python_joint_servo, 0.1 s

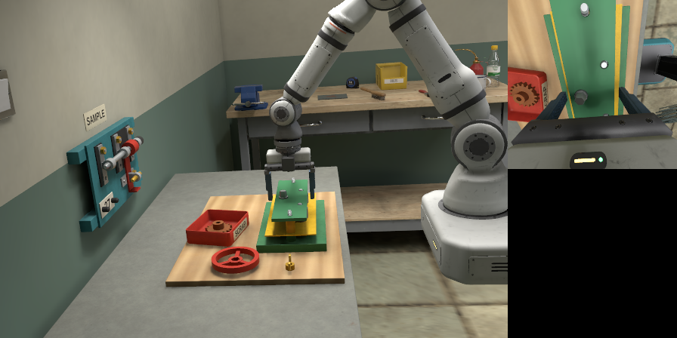R joints 12 24 119 1 37 76, 500 -89 110, 0 1 -100, -100 -3 0, 99. Torso joints 509. Base. Camera 389 1242 589, 15 -95 -29, -99 -13 -8
arm.servo_j([0.203, 0.423, 2.080, 0.013, 0.642, 1.332])
arm.gripper.move(0.099)
torso.move(0.509)
base.move(0.000, 0.000, 0.000)

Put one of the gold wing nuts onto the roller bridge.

arm.servo_j([0.208, 0.369, 2.060, 0.011, 0.717, 1.311])
arm.gripper.move(0.064)
